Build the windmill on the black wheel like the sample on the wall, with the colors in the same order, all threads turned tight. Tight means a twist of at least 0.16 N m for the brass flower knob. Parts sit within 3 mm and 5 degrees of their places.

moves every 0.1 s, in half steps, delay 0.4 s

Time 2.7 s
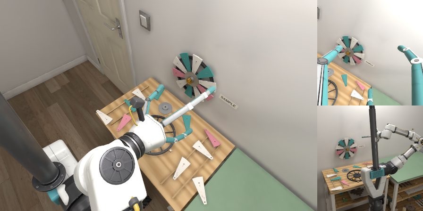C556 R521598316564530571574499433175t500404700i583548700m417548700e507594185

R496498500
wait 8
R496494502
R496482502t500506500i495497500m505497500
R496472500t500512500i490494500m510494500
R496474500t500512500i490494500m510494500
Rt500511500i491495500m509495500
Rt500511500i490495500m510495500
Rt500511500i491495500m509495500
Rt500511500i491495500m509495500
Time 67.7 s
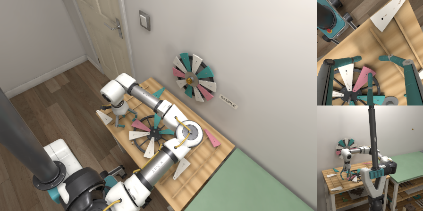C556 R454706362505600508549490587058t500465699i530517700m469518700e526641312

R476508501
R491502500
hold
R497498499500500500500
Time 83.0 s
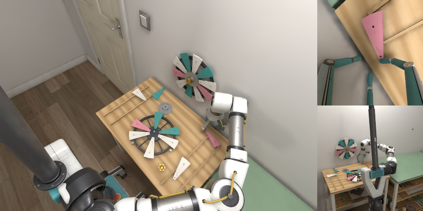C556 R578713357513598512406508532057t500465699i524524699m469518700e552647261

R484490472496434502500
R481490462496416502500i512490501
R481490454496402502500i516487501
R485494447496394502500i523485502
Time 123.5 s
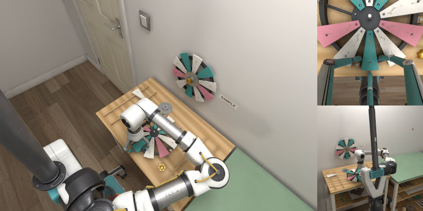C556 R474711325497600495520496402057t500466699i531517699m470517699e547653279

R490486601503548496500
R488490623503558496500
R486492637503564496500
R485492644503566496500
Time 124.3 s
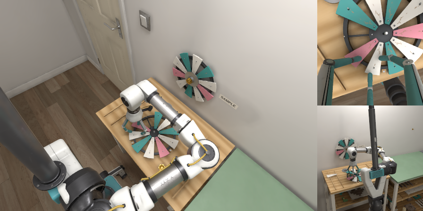C556 R472706351497600497478497403057t500465699i531517699m470517699e541647294

R486500646504566494500
R485500649503566496500
R486502646503566496500
R487502639502564495500
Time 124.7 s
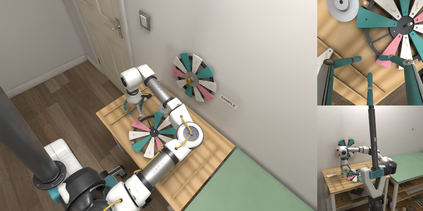C556 R470706377499600498441498420057t500465699i531517699m470517699e529644309

R488504627502560495500
R490506604502548495500
R492508578503536496500
R497506544504522498500
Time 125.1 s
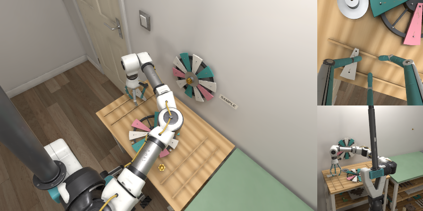C556 R468706402501600497414499449057t500465699i531517699m470517699e512642324

hold
R499500503502502499500
hold
hold
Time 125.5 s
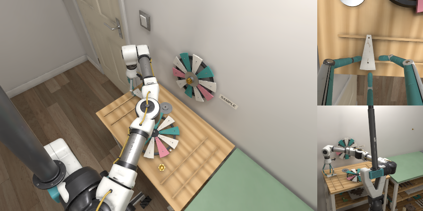C556 R466707420502600496403501475057t500465699i531517699m470517699e490642336

hold
hold
hold
R500498496
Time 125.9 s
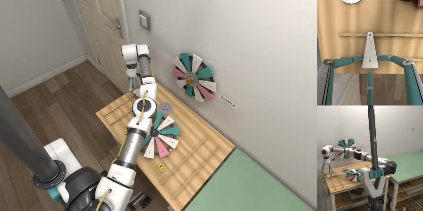C556 R466708421502600497403502478057t500465699i531517699m470517699e487642337

hold
R500498496
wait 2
R500508496504500498500
R499518494505500497500
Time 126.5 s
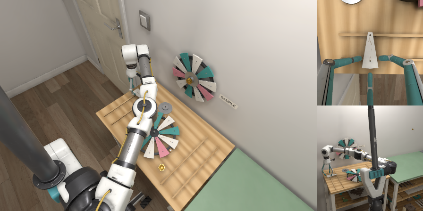C556 R466708421502600497403502477057t500465699i531517699m470517699e487642337

R499524494
R498522496
R497518499
R497512499
hold
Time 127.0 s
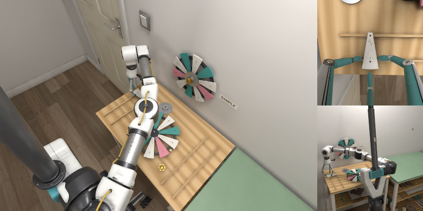C556 R466709421503600499403503478057t500465699i531517699m470517699e490643336

R499502498
hold
hold
hold
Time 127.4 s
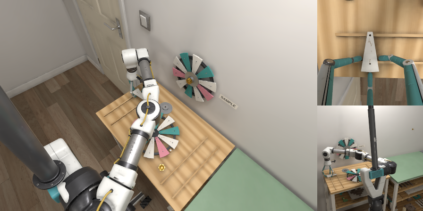C556 R466713421504600499403503478057t500465699i531517699m470517699e491645336

Rt500502500i497499500m502499500
Rt500507500i493496500m507496500
Rt500500501i498499500m501499500
Rt500505500i493496499m507496499
Rt500508498i489493497m511494497
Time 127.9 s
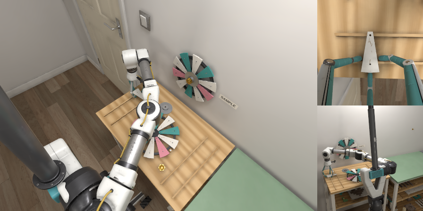C556 R466714421503600499403503478057t500466699i531517699m470517699e491645336

Rt500511498i487493497m513493497
Rt500509498
R498494496i488493497m510494498
R498488496
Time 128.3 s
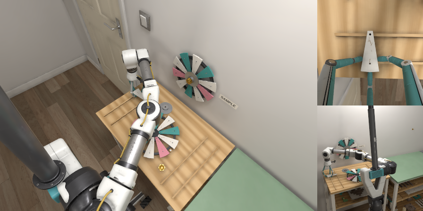C556 R466714421503600499403503478047t500469700i526515699m474515699e491645336

R499480498
R498476496
R504472482500504500500
R512472461500508500500
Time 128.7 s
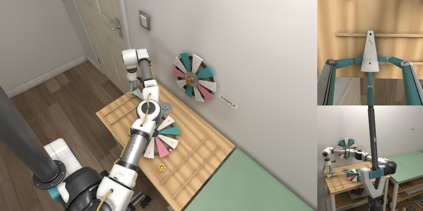C556 R466713421504600499403503478045t500471699i525515699m475514699e491645336

R525474429500514500500
R534480402500520500500i489492497m511494497
R542486378500524500500
R546490365500526500500
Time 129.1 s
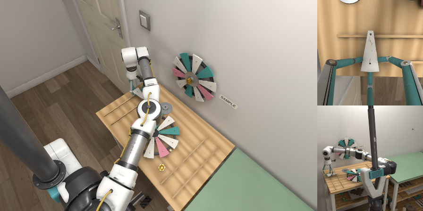C556 R467710419504600499402503479045t500471699i525515699m475514699e492643335

R549494357498526501500
R548498359498526501500
R541502376496522502500
R533506401496518500500
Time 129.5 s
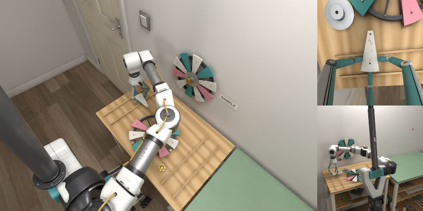C556 R473706403504600500401504490045t500471699i525515699m475514699e509641326

R520508434496514500500
R512508461
R502506481
R499502494
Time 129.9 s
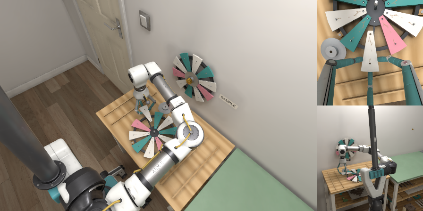C556 R482706379503600500400503505045t500471699i525515699m475514699e529642309

hold
hold
hold
hold
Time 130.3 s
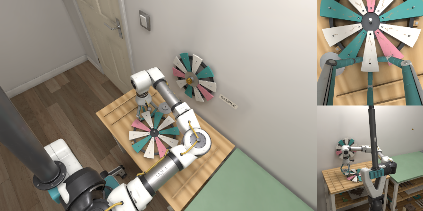C556 R484708372503600498401504510045t500471699i525515699m475514699e534643303

hold
R496498502
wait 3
R498502501506500504500i489491496
R498506501511500508500
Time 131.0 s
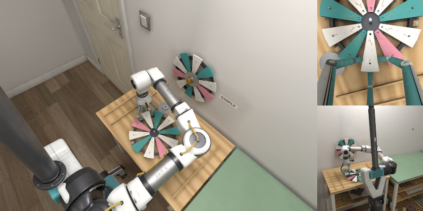C556 R484708372503600498401504510045t500471699i525515699m475514699e534643303

R499510498
R499510498
R496512500
R496510500
R497508499
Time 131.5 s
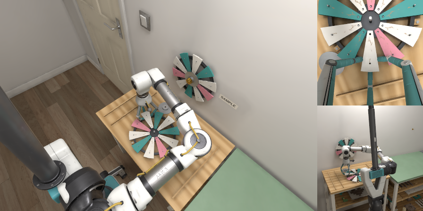C556 R484709373502600501400502510045t500470699i525514699m475514699e535644301

hold
hold
hold
Rt500506499i491494498m508495498
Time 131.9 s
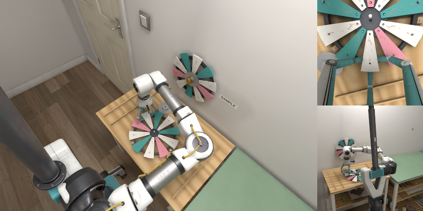C556 R484711373500600503400500510045t500470699i525514699m475514699e537646300

Rt500502499i497498499m503498499
R496496502t500499500i501500500m499500500
Rt500499500i501501500m499501500
Rt500499500i501501500m498501500
R497498499t500498500i502501500m498501500
hold
Rm498501500
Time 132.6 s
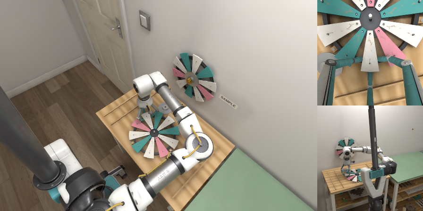C556 R484711373500600503400500510047t500469699i526515699m475515699e537646300

R497496499t500499500i501501500
R497488499
R501478502
R516474510500498500500
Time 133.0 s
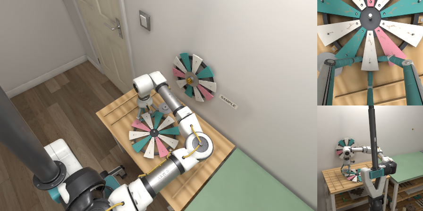C556 R484711373500600503400500510052t500467699i528516699m472516699e537646300

R536474522
R567480540498496501500
R593484556497496499500
R611492565497496499500
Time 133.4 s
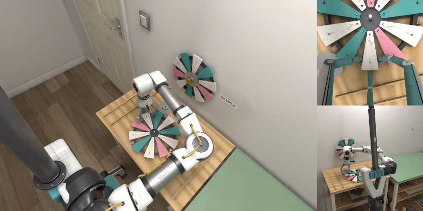C556 R484710373500600503400500510054t500466699i529517699m471517699e537646300

R612500567496496497500
R595508555
R570512541499496498500
R539510523
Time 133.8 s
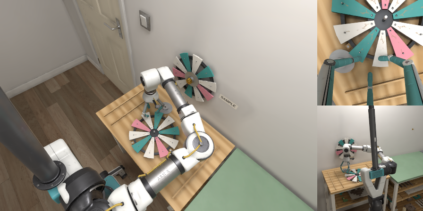C556 R494706379499600502400499508054t500466699i529517699m471517699e536644300

hold
hold
hold
R497510499t500502500i498499500m502499500
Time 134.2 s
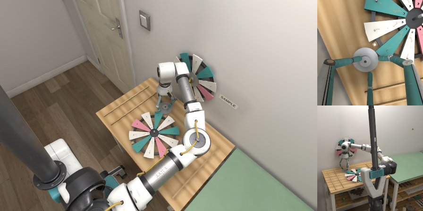C556 R511707389499600499400499506054t500466699i529517699m471517699e534644303

R497520499502500499500t500503500i496498500m504498500
R497528499t500507498i491495498m509495498
R497524499t500501500i499499500m501500500
R497516499i503501501m497502501
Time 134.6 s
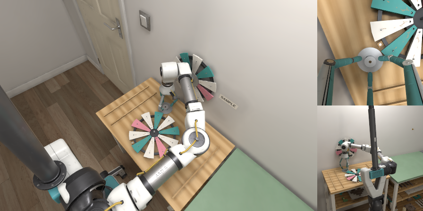C556 R514708390500600500400500505054t500466699i529517699m471517699e534644304

hold
hold
hold
Rt500502500i498499500m502498500
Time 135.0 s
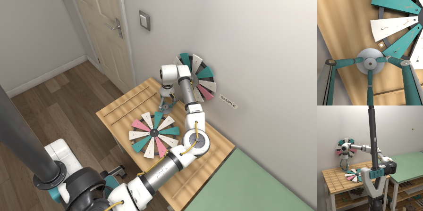C556 R514712390500600501400500505041t500471698i523513698m477513698e534647303

Rt500508500i493496500m507496500
Rt500511500i490494500m510494500
Rt500511500i490494500m510494500
Rt500501500i497499499m503498499
Rt500506497i490494496m510494496
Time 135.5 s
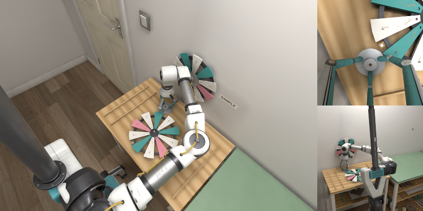C556 R514713390500600501400500505047t500471699i526515699m474515699e534647303

Rt500512495i482490493m518490493
Rt500515495i480489492m520489492
R497496499
R497488499
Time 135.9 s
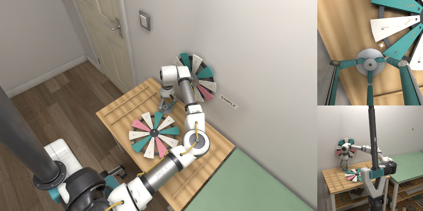C556 R514713390500600501400500505034t500477700i521512700m479512700e534647303

R496480497i481490493
R493464490
R487454478
R477444449
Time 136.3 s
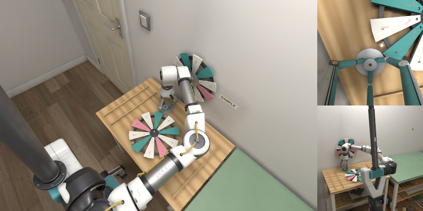C556 R514714390500600501400500505031t500478698i520511699m481511699e534647303

R465446417
R453454385t500512497i489493496m518489494
R449474362t500505500i504502503m510493498
R449492353t500497501i510506505m505497500
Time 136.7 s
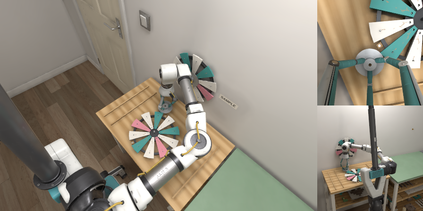C556 R513708389500600501400500505031t500478698i518511698m479510699e535645302

R445496360t500500501i504502503m502499501
R448496379t500493503i507504504m493504504e525496434
R465500421t500495502i504502502m496502502e513498460
Rt500503500i495497499m505497499
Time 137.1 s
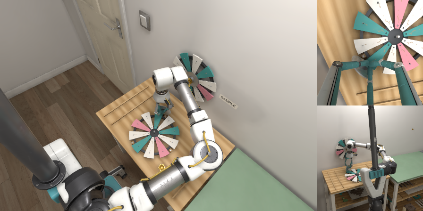C556 R505700369501600502400500505002t500490696i504502694m493504695e542641291

Rt500502501i502501501m498501501
Rt500504499i495497499m504497499
R497498499500500500500t500498501i505503502m494503502
Rt500498500i504503501
